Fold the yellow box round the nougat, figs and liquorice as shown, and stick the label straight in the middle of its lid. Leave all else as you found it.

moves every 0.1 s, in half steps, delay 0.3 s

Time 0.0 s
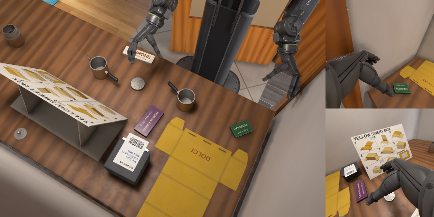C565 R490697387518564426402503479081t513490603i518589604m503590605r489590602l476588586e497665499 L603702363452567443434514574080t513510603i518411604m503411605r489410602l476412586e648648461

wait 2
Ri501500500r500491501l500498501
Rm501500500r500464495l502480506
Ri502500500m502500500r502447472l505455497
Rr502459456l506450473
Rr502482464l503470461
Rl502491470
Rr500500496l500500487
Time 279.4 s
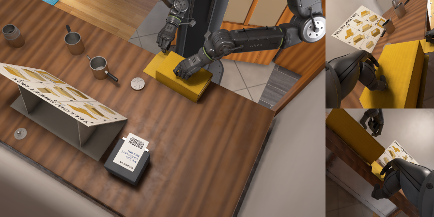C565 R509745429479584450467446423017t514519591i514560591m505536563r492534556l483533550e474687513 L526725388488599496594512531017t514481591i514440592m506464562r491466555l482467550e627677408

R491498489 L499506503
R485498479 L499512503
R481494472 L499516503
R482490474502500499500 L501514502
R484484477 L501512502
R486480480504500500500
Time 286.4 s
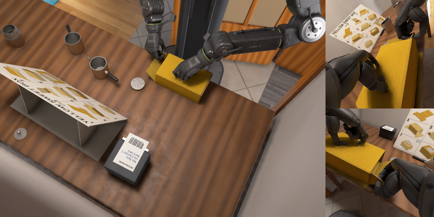C565 R507734414545588481457503410000t514527591i517538590m505537553r491536547l482535542e468686512 L526727388489599496594512531017t513481588i514440592m506464562r491466555l482467550e626678408

hold
hold
Rt502504498i501496497
Rt500501500i500499500
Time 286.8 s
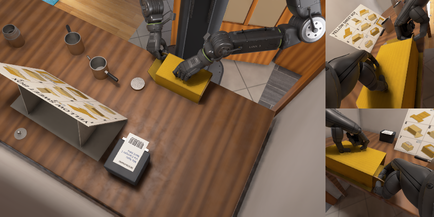C565 R508733413549584477456501410000t513527591i517538590m505537553r491536547l482535542e469685513 L526727388489599496594512531016t514481588i514440592m506464562r491466555l482467550e626678408

Rt500499500i500501500
Rt500498500i500502501
Rt500498500i499503501
Rt500497500i499503501
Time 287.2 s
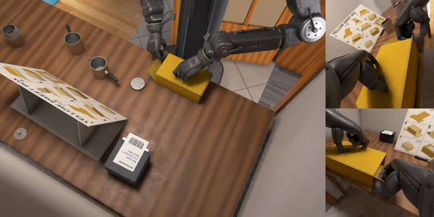C565 R508733413549584477456501410000t513526591i517539590m505537553r491536547l482535542e469685513 L526727388489599496594512531016t514481588i514440592m506464562r491466555l482467550e626678408

Rt500493500i498512501m500500503r500499503l500498502
Rt500490499i498518500m500499504r500499504l500498505
Rm500498504r500498508l500499503
Rt500498500m500500506r500499506l500501503
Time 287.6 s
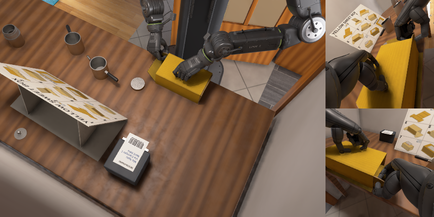C565 R509733413549584477456501410007t513521591i516544591m505537554r491536547l482535543e469686513 L526727388489599496594512531016t514481588i514440592m506464562r491466555l482467550e626678408

Rt500502500m500500505r500500505l501500503
Rt501504500m500501505r500500506l501499503
Rm500501504
Rm500501504l500500501
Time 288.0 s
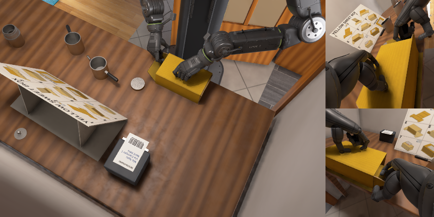C565 R509733413549584477456501410019t513516590i514559591m505536560r492534554l482534548e469686513 L526727388489599496594512531016t514481588i514440592m506464562r491466555l482467550e626678408

Rm500501503r500501504l500500501
hold
Rr500501503
hold
Rm500501500r500501502
Rm500500499
R502500499 L501504502
R500492500m500500499r500501501 L504490500502494503500
R500482500m500500499 L514474496503488505500
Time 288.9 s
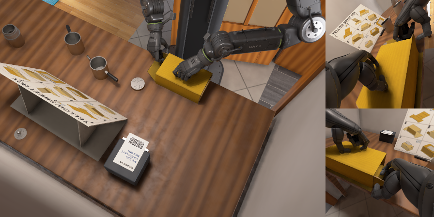C565 R508733413549584477456501410017t514519590i514559591m505537564r492533557l482533550e469685514 L526727388489599496594512531016t514481588i514440592m506464562r491466555l482467550e626678408

R498474501m500500498 L526466494506480510500
R499472503m500500499e485494498 L539470491510472513500t498499501
R499470503r500500499 L548480487511466514500
R497472502r500500498 L552488485514460515500t497499500
R485480498499504505500 L555492483515458517500
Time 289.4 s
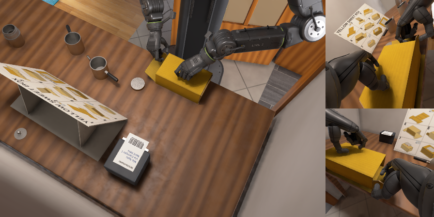C565 R508730413549584477456501410017t514519590i514559591m505537563r492534558l482533550e468685514 L529723387486599498591514539017t517482590i514440592m506464562r491466555l482467550e631676411

R472488496497506511500 L556494485515458517500
R465494493495510515500 L557496482515458517500
R461496493494510517500 L557500482515458517500
R460498491494510517500 L558508479517460518500
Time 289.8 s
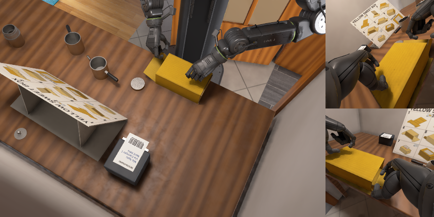C565 R507726413547585476455500411017t514519590i514559591m505537562r492534556l482533550e466684514 L537720385476597502578518560016t514481590i514440592m506464562r491466555l482467550e639674419

R461500493496510516500 L555516479519462516500
R463504497497508514500 L546528479519466516500
R465510500497508511500 L536538483517472513500
R466516506498506508500 L522552489512480509500
